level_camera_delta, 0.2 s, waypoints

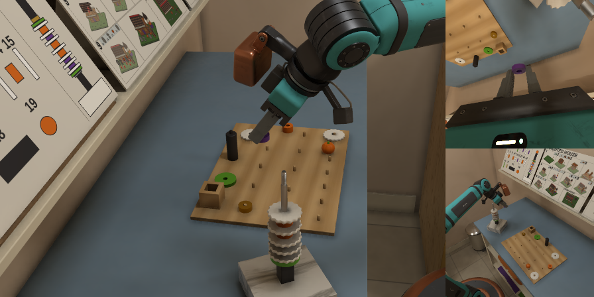R 32 469 821, -52 82 25, -43 1 -90, 25. Camera 1564, -4 52 85, 100 7 0

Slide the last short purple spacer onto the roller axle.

R515480436500479500475
